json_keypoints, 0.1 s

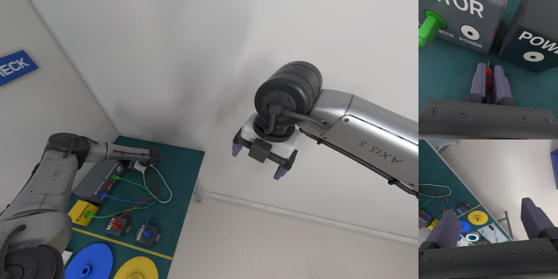R 444 62 453, 0 0 -100, 0 -100 0, 94. L 321 635 25, -46 68 -57, 83 57 0, 12. Base. Camera 223 45 749, 53 37 -76, 58 -82 0
{"right": {"points": [444.5, 62.1, 572.7, 444.5, 119.2, 452.7, 444.5, 5.2, 452.7]}, "left": {"points": [376.6, 554.1, 93.3, 334.0, 644.3, 24.7, 307.9, 626.4, 24.7]}, "base": [0.0, 0.0, 0.000]}

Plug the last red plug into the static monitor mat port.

{"left": {"points": [376.6, 554.1, 93.5, 329.3, 641.0, 24.8, 312.7, 629.6, 24.8]}}
